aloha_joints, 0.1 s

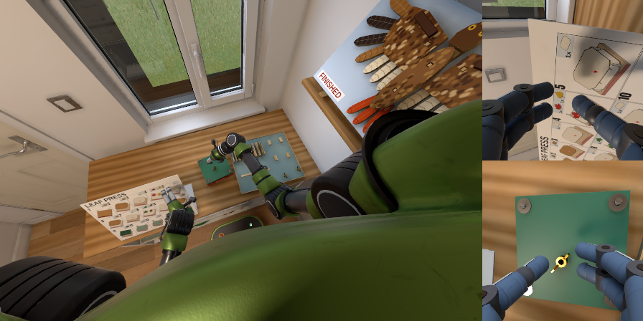R joints -12 5 85 53 -79 79, 518 -11 925, 22 25 -94, 21 -95 -21, 26, tips 0 -22 146, 12 21 146, -12 21 147. L joints -29 -39 133 -26 -79 47, 365 228 1050, 87 33 -37, -39 0 -92, 18, tips 0 18 146, 12 -17 146, -12 -17 147. Torso joints 787. Base. Head -20 64. Camera 89 -20 1771, 40 -15 -90, -34 -94 0
[-0.515, -0.688, 2.318, -0.447, -1.384, 0.822, 0.14, 0.000, 0.018, 0.146, 0.012, -0.017, 0.146, -0.012, -0.017, 0.147, -0.207, 0.088, 1.484, 0.927, -1.374, 1.385, 0.21, 0.000, -0.022, 0.146, 0.012, 0.021, 0.146, -0.012, 0.021, 0.147, 0.787, 0.000, 0.000, 0.000, -0.343, 1.126]

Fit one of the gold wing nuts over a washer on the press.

[-0.515, -0.688, 2.318, -0.447, -1.383, 0.822, 0.14, 0.000, 0.017, 0.145, 0.012, -0.017, 0.146, -0.012, -0.017, 0.147, -0.272, 0.109, 1.495, 0.781, -1.244, 1.795, 0.21, 0.000, -0.022, 0.146, 0.012, 0.021, 0.147, -0.012, 0.021, 0.147, 0.787, 0.000, 0.000, 0.000, -0.342, 1.125]
